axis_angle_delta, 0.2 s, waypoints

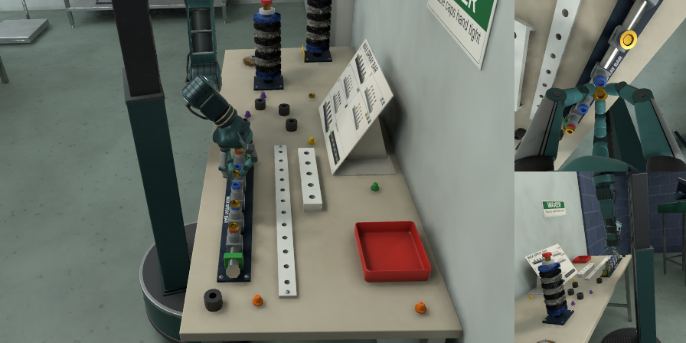R 76 -378 135, 0 0 -100, -96 27 0, 19, tips 0 -18 152, 15 9 152, -15 9 152. Base. Camera -111 -1436 895, 19 79 -58, 97 -25 -3

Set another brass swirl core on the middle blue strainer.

position: 0.0 0.0 -0.1; gripper: 0.4; thumb: 0.0 0.7 -0.3; index: -0.8 -0.6 -0.4; middle: 0.8 -0.6 -0.4
base: 0.0 0.0 0.0
